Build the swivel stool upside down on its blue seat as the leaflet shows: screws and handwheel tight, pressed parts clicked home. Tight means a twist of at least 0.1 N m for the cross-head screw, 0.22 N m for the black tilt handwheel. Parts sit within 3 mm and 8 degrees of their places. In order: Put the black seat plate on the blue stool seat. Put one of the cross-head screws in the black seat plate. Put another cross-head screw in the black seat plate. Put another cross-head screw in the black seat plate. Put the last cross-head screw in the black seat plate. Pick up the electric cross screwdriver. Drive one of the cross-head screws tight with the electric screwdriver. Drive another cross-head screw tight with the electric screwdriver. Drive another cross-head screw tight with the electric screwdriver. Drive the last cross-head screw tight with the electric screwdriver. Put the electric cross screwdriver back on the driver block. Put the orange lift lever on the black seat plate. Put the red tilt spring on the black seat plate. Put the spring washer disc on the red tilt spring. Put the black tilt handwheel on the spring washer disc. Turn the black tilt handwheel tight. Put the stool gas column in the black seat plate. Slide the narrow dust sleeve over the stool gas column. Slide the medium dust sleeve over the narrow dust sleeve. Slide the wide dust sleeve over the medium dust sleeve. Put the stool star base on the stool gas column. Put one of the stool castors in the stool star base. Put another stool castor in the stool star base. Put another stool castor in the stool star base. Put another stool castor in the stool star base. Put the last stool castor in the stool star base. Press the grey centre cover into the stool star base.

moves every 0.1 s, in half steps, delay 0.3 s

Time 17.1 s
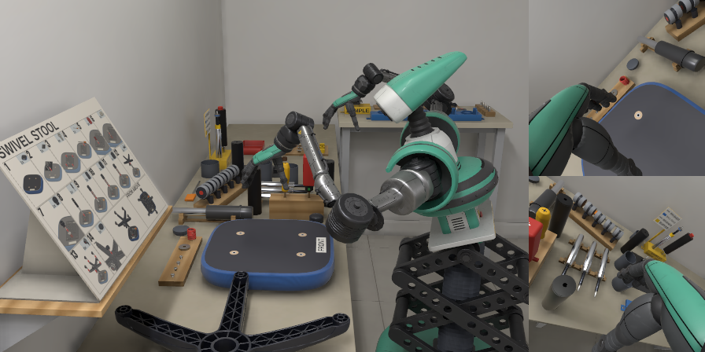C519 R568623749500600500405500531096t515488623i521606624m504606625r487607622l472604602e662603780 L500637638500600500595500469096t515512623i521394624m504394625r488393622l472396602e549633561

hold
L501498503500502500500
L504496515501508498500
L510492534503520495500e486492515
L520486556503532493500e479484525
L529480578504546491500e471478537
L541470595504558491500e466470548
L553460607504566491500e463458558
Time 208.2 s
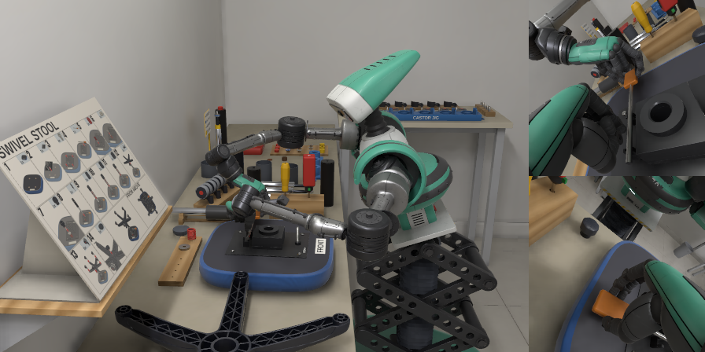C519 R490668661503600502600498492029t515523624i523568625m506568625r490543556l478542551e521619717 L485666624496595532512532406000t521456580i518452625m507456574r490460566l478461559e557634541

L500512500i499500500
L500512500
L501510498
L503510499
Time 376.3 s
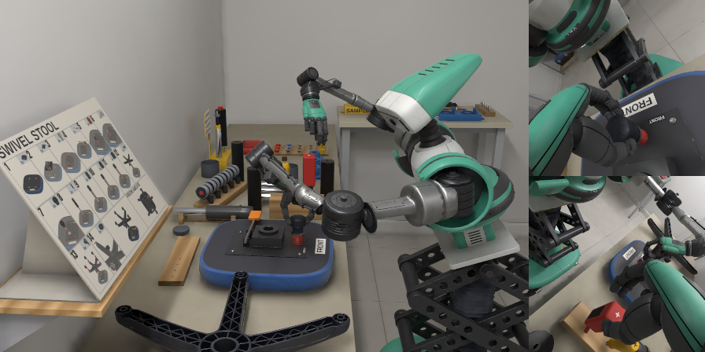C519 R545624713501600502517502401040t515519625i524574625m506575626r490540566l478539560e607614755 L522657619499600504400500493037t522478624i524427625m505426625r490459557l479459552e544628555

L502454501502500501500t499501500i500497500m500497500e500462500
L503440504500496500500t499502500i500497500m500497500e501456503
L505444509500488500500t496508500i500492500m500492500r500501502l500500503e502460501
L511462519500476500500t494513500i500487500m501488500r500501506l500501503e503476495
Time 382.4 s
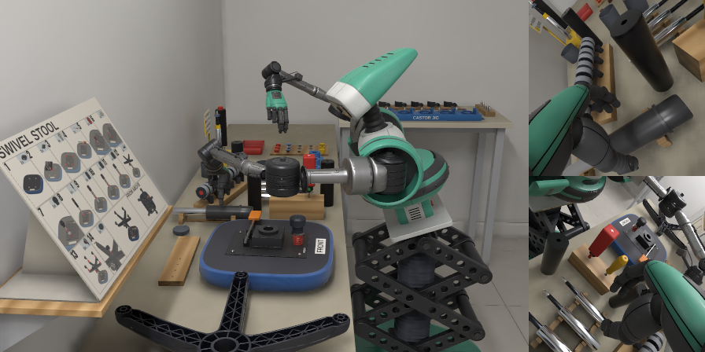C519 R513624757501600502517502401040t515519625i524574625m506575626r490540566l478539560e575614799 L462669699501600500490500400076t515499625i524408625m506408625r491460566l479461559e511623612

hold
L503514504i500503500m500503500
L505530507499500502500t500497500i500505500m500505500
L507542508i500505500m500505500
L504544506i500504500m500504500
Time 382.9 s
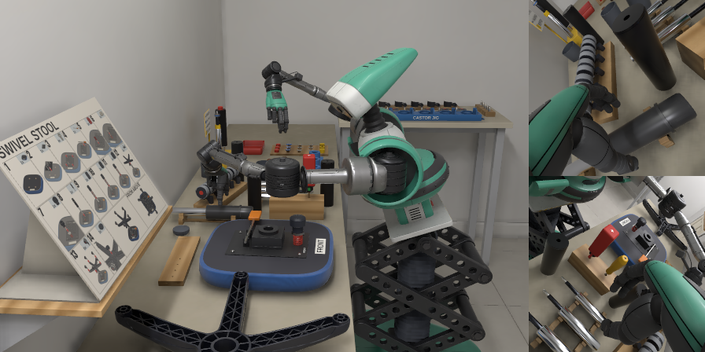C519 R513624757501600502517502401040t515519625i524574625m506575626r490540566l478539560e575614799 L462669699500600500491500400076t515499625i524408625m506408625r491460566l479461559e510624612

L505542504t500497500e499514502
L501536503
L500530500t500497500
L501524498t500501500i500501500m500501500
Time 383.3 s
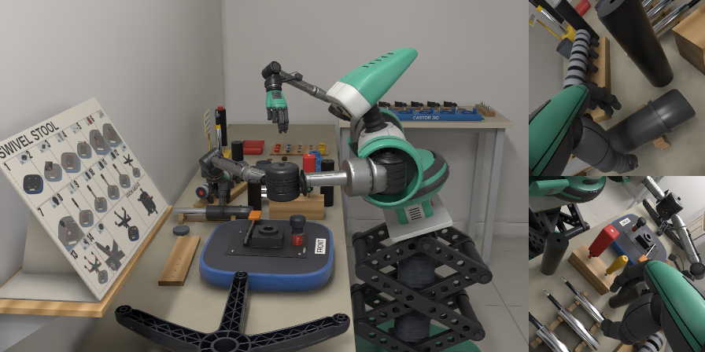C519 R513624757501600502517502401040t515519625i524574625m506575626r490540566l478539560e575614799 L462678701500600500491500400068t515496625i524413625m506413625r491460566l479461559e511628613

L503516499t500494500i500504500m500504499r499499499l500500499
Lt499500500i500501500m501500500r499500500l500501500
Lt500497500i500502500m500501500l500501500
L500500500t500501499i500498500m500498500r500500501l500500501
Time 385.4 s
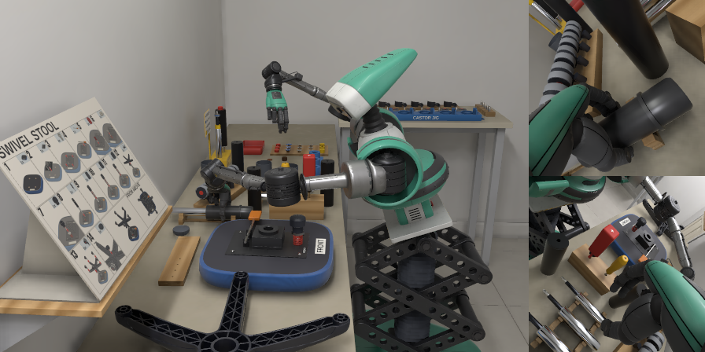C519 R514624757501600502517502401040t515519625i524574625m506575626r490540566l478539560e575614799 L463686701499600500490500400039t515484624i524431625m506430624r490459563l479461557e510631613

R491502445495504502500 L500450500t504459486i497522493l500500498
R490504424493506501500 L503428495502498501500
R490506411491510500500 L509418471507494490500m500521491r500499497l500500498e504470464
R488506405489510499500 L516424443514492480500e510480438
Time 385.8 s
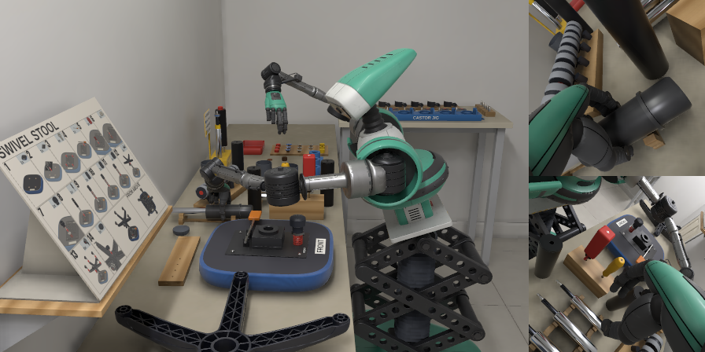C519 R512625752501600500515500401040t515519625i524574625m506575626r490540566l478539560e575614798 L462684701500600499491499400038t515483624i524430625m506429625r490459560l479460555e510630613

R485506402488510501500 L520430425517490475500e516492421
R486506400488510501500 L524436418518488471500t503459486r500499499l500499499e519500418
R485508402488510501500 L526438417519488469500e525504421
R485506402488510501500 L526436417519488469500e529502425
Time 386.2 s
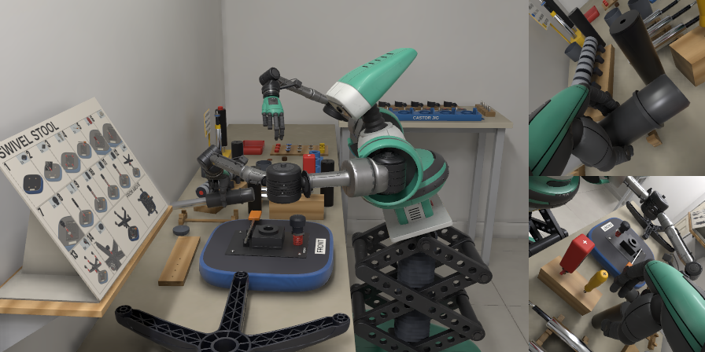C519 R510626733501600494509494401040t515519625i524574625m506575626r490540566l478539560e570613797 L465669693509599506495507400038t515483624i524430625m507429626r490458557l479460552e511625606

R487506403488510501500 L526436417518490471500e531502431
R487506403488510501500e464490478 L526438417518490471500e534504434
R484506404488512501500e463488476 L526438417519488469500e537504436
R486506405488512501500e460490472 L526436417519488469500e540502439
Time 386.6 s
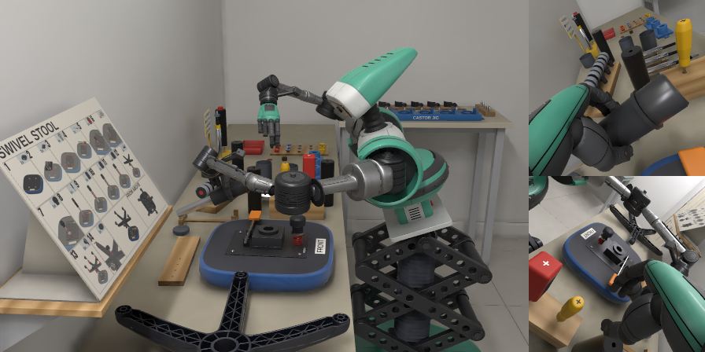C519 R506627712500599486502486401040t515519625i524574625m506575626r490540566l478539560e563612794 L471656676529593521507520402038t515483624i524431625m507429626r490457556l478459552e517626588

R489506413490508502500e462494473 L526438417517490468500e542502445
R489504426490508502500e466494475 L526438417517490470500e544512450
R492502447492506503500e476494480 L526438417518488471500e545520453
R497502465495504502500 L528440418519488469500e547526458
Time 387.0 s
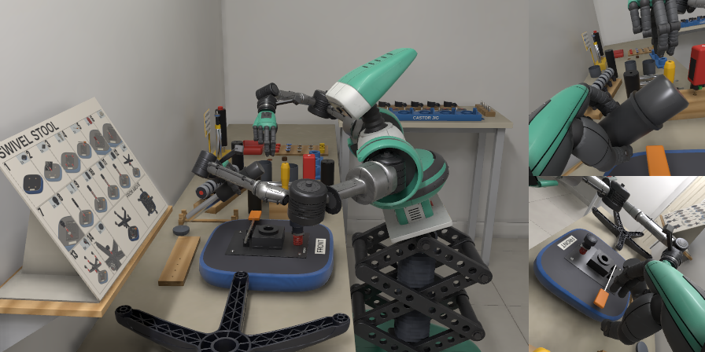C519 R503629691499598479494479402040t515519625i524574625m506575626r490540566l478539560e554609788 L478644660546581537521530407038t514483624i524431625m507429626r490457556l478459552e525627574

R500500482 L529440421519490469500e543528465
L529442421518490471500t506459486i498520493m498522490l500499499e544526468
L527446426518490471500e543522470
L526448432518490471500e544516472
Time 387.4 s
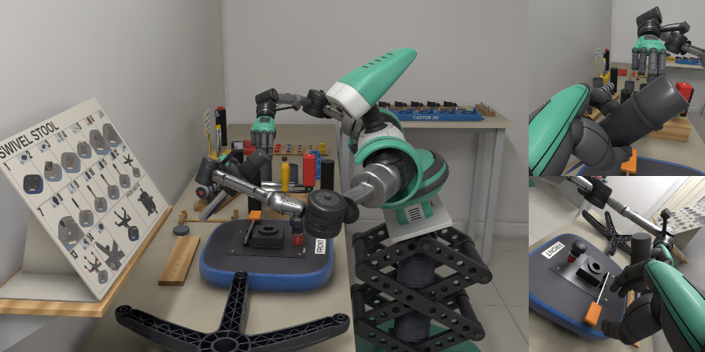C519 R501630680498597475491474404040t515519625i524574625m506575626r490540566l478539560e548608783 L484631643558563551536536414038t513483624i523431625m507429626r490457556l478459552e535631564

L525454443517490470500e543514476
L523458451517488470500e544514477
R502500501 L522464459514484471500e549516477
L522468468508480473500e555514478
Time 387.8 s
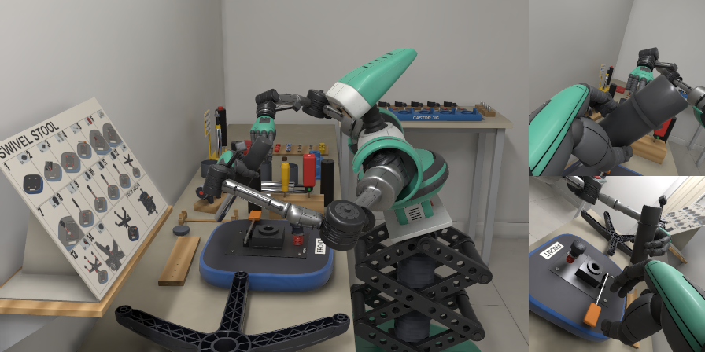C519 R501630680498597474491474404040t515519625i524574625m506575626r490540566l478539560e548608783 L490620628565542563551538423038t514483624i523431625m505430625r490457556l478458551e545636557

L521472479503478475500e557510478
L521474488502476477500e558506481
L520480496502476477500e557506483
L518482504500476476500e550508488
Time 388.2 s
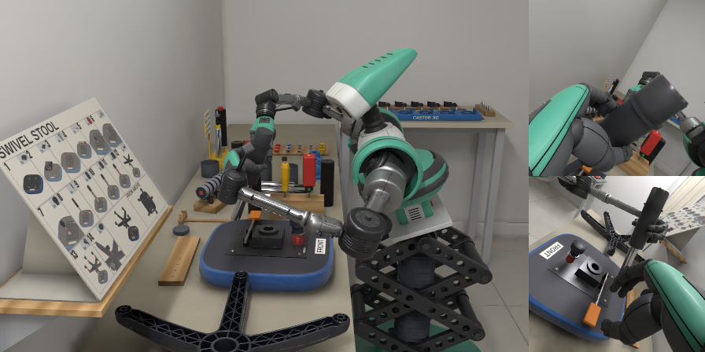C519 R501630680498597474491474404040t515519625i524574625m506575626r490540566l478539560e548608783 L494613620563522575568531434038t514483624i523431625m505430625r490457556l478458551e556638552

L516486508501478474500e541532498
L516484508502478477500t507459486m501521491e535548506
L517486506502476477500e535552510
L517490506501478479500
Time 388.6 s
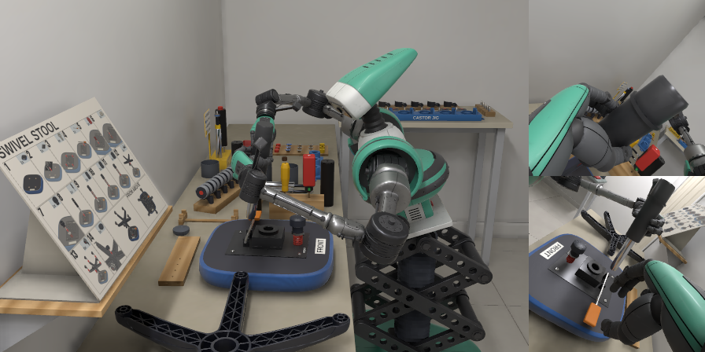C519 R501630680498597474491474404040t515519625i524574625m506575626r490540566l478539560e548608783 L497610621551511585584517448038t513483624i523431625m505430625r490457556l478458551e568640548

L513508504501484485500
L507528503502492492500
L504536502
L502532501498500499500t508459486m498521491
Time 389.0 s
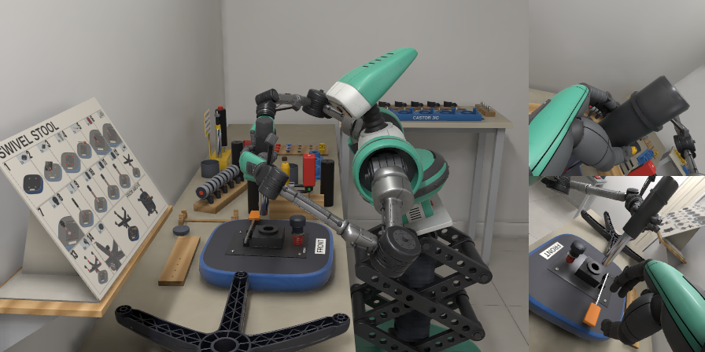C519 R501630680498597474491474404040t515519625i524574625m506575626r490540566l478539560e548608783 L500608622537502593593502463038t514483624i524431625m507430625r490457556l478458551e575650550

L502518501498500499500
L502504501
hold
hold
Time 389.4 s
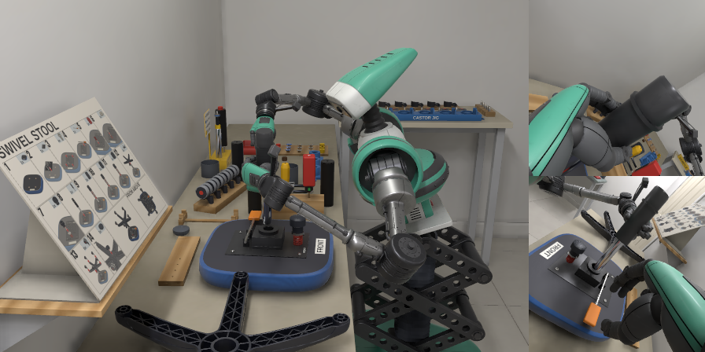C519 R501630680498597474491474404040t515519625i524574625m506575626r490540566l478539560e548608783 L500616623535501594594500465038t514483624i524431625m506430625r490457556l478458551e579656552

hold
hold
L504494502
L504492502
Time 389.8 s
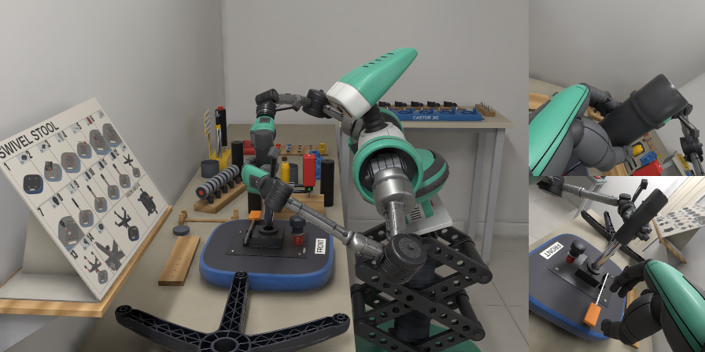C519 R501630680498597474491474404040t515519625i524574625m506575626r490540566l478539560e548608783 L500616623535500594594500465038t515483624i524431625m505430625r490457556l478458551e580656552

hold
hold
hold
hold
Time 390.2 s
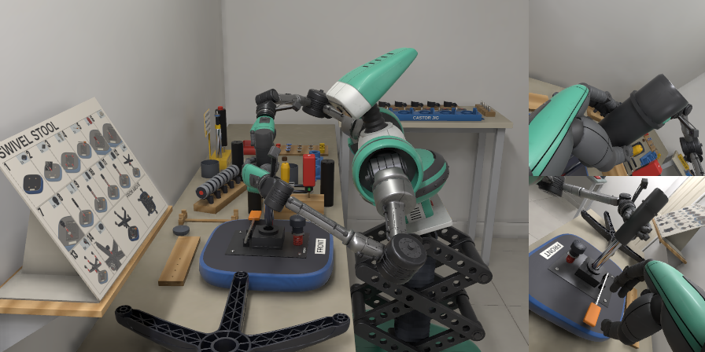C519 R501630680498597474491474404040t515519625i524574625m506575626r490540566l478539560e548608783 L500616623535500594594500465038t515483624i524431625m505430625r490457556l478458551e580656552

L503496504497500501500
hold
L503496504495500502500
L503496504
